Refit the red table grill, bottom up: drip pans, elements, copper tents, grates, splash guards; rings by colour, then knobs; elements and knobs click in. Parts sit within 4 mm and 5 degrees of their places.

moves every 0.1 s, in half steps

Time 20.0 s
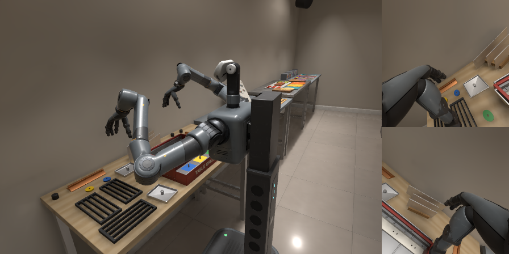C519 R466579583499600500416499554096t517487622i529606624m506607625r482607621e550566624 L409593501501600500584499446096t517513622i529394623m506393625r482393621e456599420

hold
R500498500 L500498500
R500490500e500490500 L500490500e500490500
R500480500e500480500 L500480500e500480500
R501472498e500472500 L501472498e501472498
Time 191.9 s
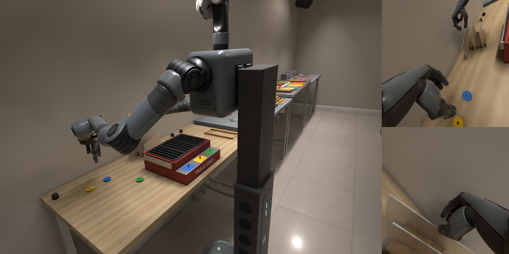C519 R406626597493600504408492538017t517530623i525564625m506563624r487540566e518568563 L372623499501600500532499405052t517488624i527419625m506419624r487460566e441564415

hold
hold
R500500500
R502500501
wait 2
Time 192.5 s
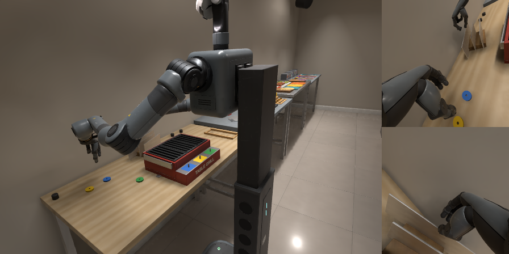C519 R406626597493600504408492538017t517530623i525564625m506563624r487540566e518568563 L372623499501600499532499405052t517488624i527419625m506419624r487460566e442564415

hold
R502520501
R502540504
R500546503
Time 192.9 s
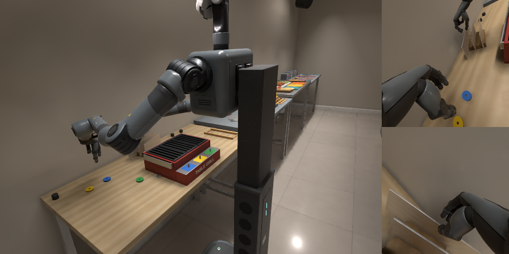C519 R406632598493600504408492538017t517530623i525564625m506563624r487540566e517568562 L373623499501600499532499405052t517488624i527419625m506419624r487460566e442564415

R500540503t500502500i500496500m500498500
R502532501t500505500i499494500m500496500
R501524498m500495500
R501514498t500504500i499494500m500495500
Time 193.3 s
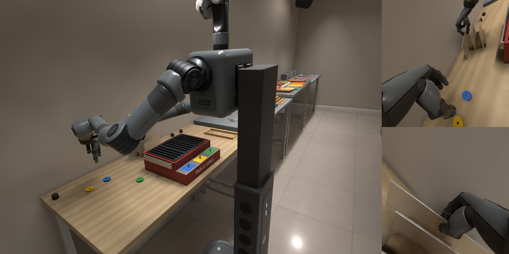C519 R406638598493600504408492538008t517535623i524558625m506559624r487540566e513567559 L372623499501600499532499405052t517488624i527419625m506419624r487460566e442564415

Rt500504500i499494500m500495500
R500500500t500504500i499494499m500495500
Rt500504500m500495500
Rt500501500m500500499
Rt501513495i499492497m500496497r500500499
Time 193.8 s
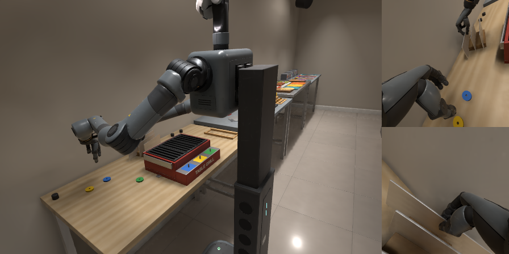C519 R406638598493600504408492538001t517536624i524554625m506555624r487540566e513566559 L372623499501600499532499405052t517488624i527419625m506419624r487460566e442564415

Rt503524489i499487494m500491494r500500497
Rt504531484i499483492m500487493
Rt505529485i499483492r500500497
Rt505529486r500500497
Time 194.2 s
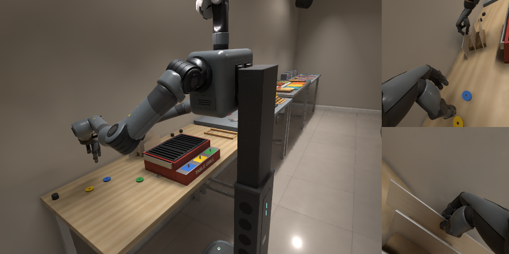C519 R406639598493600504408492538000t516539623i524553625m506554623r487540563e513567559 L372623499501600499532499405052t517488624i527419625m506419624r487460566e442564415

Rt505528486i499482492
Rr500500497
hold
Rr500501497
R500496500
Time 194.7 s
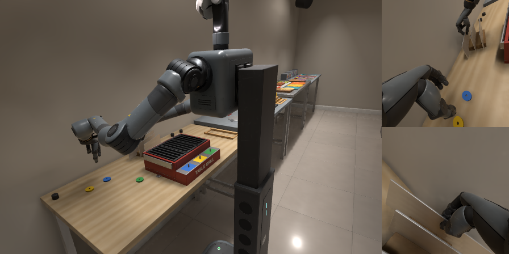C519 R406639598493600504408492538000t516539623i524553625m506554623r487541559e513567559 L372623499501600499532499405052t517488624i527419625m506419624r487460566e442564415

R500486500
R500474500r500501498
R500466500
R500460500
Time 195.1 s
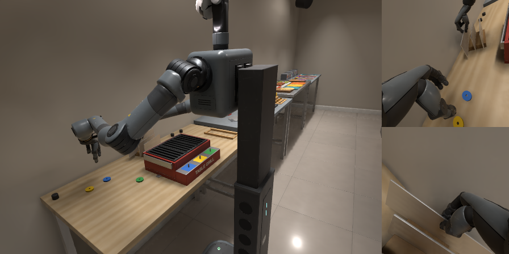C519 R406634598493600504408492538000t516539623i524553625m506554623r487542557e515567561 L372623499501600499532499405052t517488624i527419625m506419624r487460566e442564415

R501450498
R502440497
R506420495500504500500
R513404490500508500500e529504524
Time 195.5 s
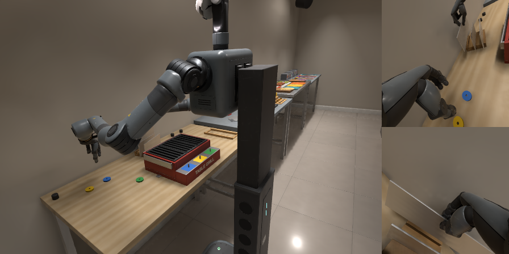C519 R407619597492600504409491540000t516539623i524553625m506554623r486542556e519569564 L372623499501600499532499405052t517488624i527419625m506419624r487460566e442564415

R526406482500512500500
R539420471502514501500
R553440459500516500500
R564456451500516500500
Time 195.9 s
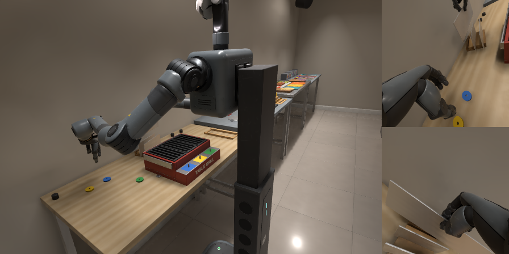C519 R416604591492600505414490549000t516539623i524553625m506554623r486542556e528573566 L372623499501600499532499405052t517488624i527419625m506419624r487460566e442564415

R576470442500514500500
R585480436500512500500
R589488434500510500500
R589494434498508499500e572530477
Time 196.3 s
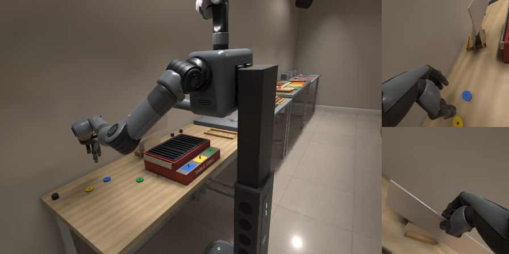C519 R434601578491599507418489557000t516539623i524553625m506554623r486542556e543581561 L372623499501600499532499405052t517488624i527419625m506419624r487460566e442564415

R584508438
R575524443500502497500
R550538460
R527540478500502500500
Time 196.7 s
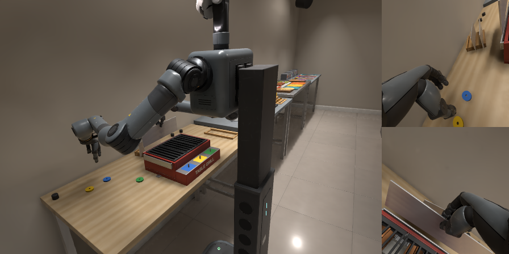C519 R447606568492599507419490558000t516539623i524553625m506554623r486542556e557586556 L373623499501600500532499405052t517488624i527419625m506419624r487460566e442564415

R509528492
R502510497
hold
R501498498
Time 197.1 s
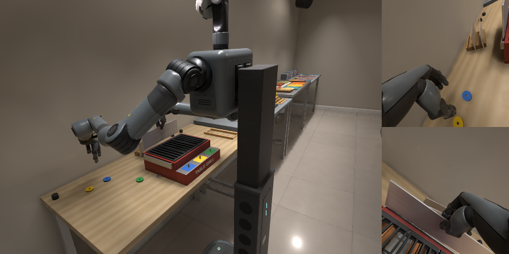C519 R448609567492599507420490558000t516539623i524553625m506554623r486542556e559586555 L372623499501600499532499405052t517488624i527419625m506419624r487460566e442564415

hold
hold
hold
hold
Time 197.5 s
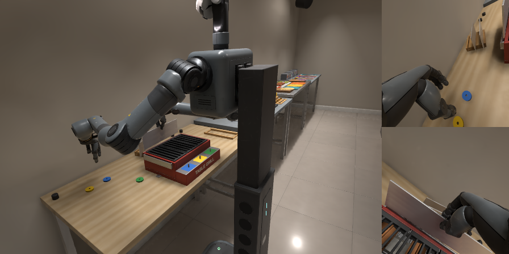C519 R448609567492599507419490558000t516539623i524553625m506554623r486542556e559586555 L372623499501600499532499405052t517488624i527419625m506419624r487460566e442564415

R501496498
hold
hold
Rt506529486m500488494r500501500
R502504501
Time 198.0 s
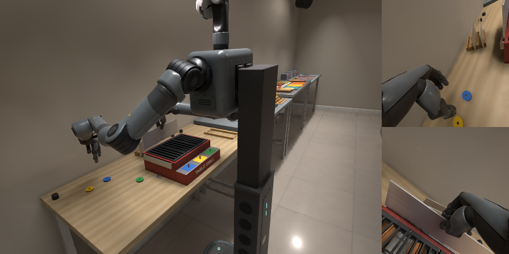C519 R448609567492599507419490558000t516539623i524553625m506554623r486542556e559586555 L372623499501600499532499405052t517488624i527419625m506419624r487460566e442564415

R500512503499502502500
R500516503499504502500
R500512500
R502506497
